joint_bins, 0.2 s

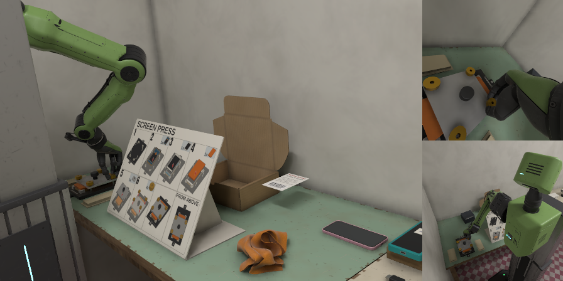R joints -50 52 110 -63 114, 174 -472 50, -3 4 -100, 28 -96 -5, 17, tips 16 31 124, 24 62 125, 6 64 125, -10 41 59. Torso joints 809. Base. Camera -1096 345 528, 66 -70 -26, -74 -66 -10

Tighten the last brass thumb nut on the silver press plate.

138 119 128 107 139 4 128 128 128 128 128 128 128 128 128 128 128 126 128 128 128 128
